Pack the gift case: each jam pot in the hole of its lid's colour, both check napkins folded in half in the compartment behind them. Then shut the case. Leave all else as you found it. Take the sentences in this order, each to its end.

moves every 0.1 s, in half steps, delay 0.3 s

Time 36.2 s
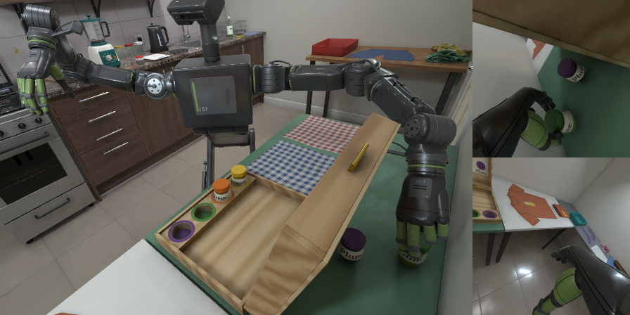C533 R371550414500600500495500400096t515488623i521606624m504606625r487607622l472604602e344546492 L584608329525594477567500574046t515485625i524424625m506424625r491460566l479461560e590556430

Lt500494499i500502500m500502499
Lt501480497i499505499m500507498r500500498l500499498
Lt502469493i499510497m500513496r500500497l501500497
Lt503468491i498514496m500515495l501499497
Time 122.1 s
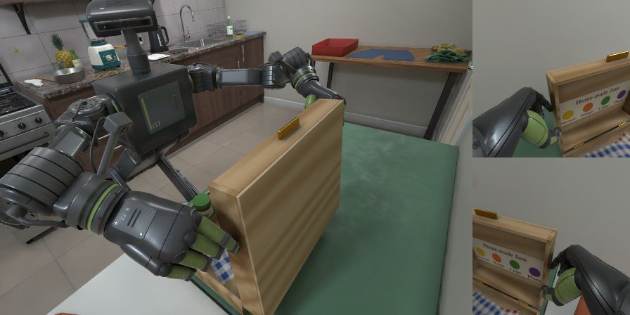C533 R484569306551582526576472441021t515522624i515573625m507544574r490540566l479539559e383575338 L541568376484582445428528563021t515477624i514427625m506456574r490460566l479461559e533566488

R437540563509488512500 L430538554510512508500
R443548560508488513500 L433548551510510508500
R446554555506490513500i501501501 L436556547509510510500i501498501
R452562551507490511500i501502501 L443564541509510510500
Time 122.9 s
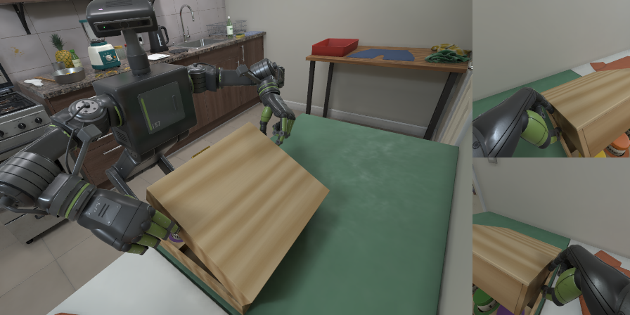C533 R458589327533586538585490448019t515522624i515569625m507544574r490540566l479539559e354576345 L516588397469586460433510573019t515477624i515431625m506456574r490460566l479461559e534574505

R493538519502494505500 L484540509504506506500e498510506
R497530516503494503500 L487532506503506503500
R497528514503494503500i502502500 L488530504501506503500
R499528515503494503500 L488530504501504503500
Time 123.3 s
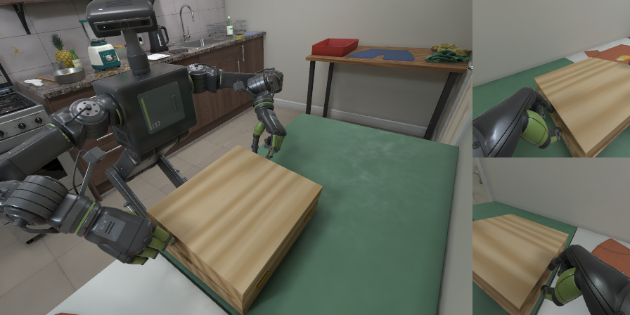C533 R454600331527587542587497451020t515522624i514571626m507544574r490540566l479539559e350575347 L512600401464587466436503576019t515477624i515429626m506456574r490460566l479461559e533578509

R499524515i503501500 L488528504502504505500i502497500
R499518515
R502510511502496501500 L491508501i501498500
R504504512 Li501498500
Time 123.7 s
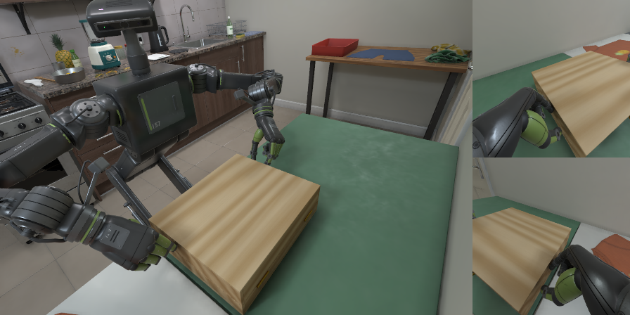C533 R452606332524587543588499452020t515522624i515572625m507544574r490540566l479539559e349576347 L511606402462587468437500577020t515477624i515429626m506456574r490460566l479461559e532580510

hold
R503502510t500493500i502509501 L496500501t499507500i501491500
R492500497t500482500i503523500 L505500515t500518501i502478500
R479496486i503526499 L515494529t500517500i502475499
R471470481i502522498 L516472540i501484499
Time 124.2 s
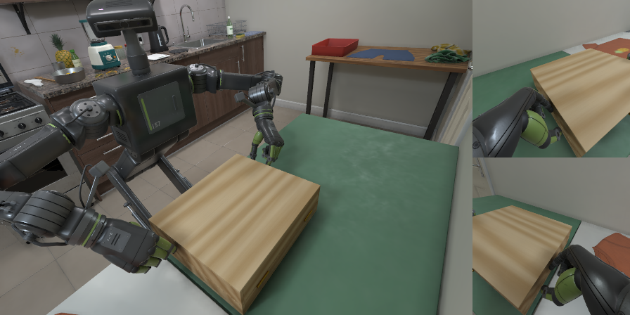C533 R452607332524587543588500453020t515522624i515571625m507544574r490540566l479539559e349576347 L510607402461587469437500578020t515477624i515428625m506456574r490460566l479461559e532581510

R462442487i498502500 L508444543i499500500
R461422497i497494501 L495422538i498506501
R466414507i497492501 L486414533
R471418511 L484418528
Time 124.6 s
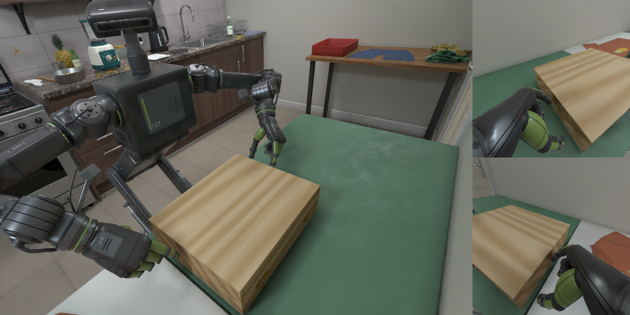C533 R447603329523587544589500454051t515505624i518598624m507544574r490540566l479539559e346573349 L513603408460586469438499578049t515495624i517404625m506456574r490460566l479461559e532578517

R475428510 L487428525e501464509
R480446508 L491446520e500468506
R487462506 L495462515
R494480504 L497480508
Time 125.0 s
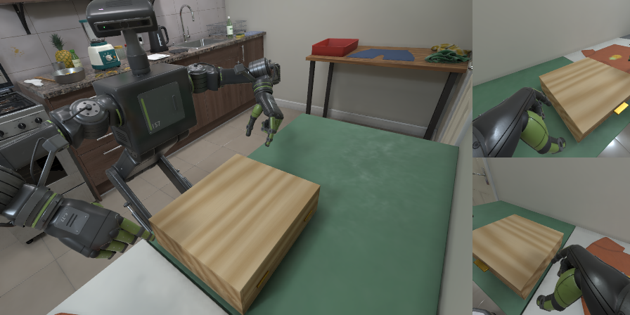C533 R440586330523587544589500454048t515504624i515590625m507544574r490540566l479539559e343569350 L510586415461587469438500578047t515496624i515410625m506456574r490460566l479461559e532570520

hold
hold
hold
hold
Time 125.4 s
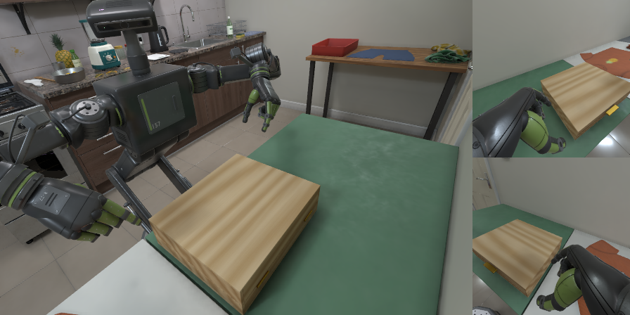C533 R438580331523587544589500454048t515504624i515590625m507544574r490540566l479539559e343568350 L509579417461587469438500578047t515496624i515410625m506456574r490460566l479461559e532567520

hold
hold
L500500500
hold
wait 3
